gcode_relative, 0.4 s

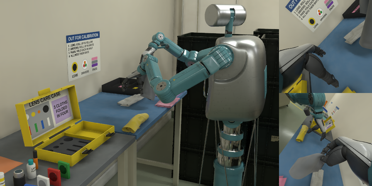R 573 -93 1079, 4 10 -99, 37 92 11, 0, tips 17 42 123, 24 56 125, 4 54 124. L 569 117 978, 6 0 -100, -100 7 -6, 96, tips 15 11 123, 21 -104 125, 4 -104 125. Base. Camera -213 1799 1462, 39 -88 -26, -91 -40 1

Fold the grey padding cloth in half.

M100 (base) 0.9 0.4 0.0
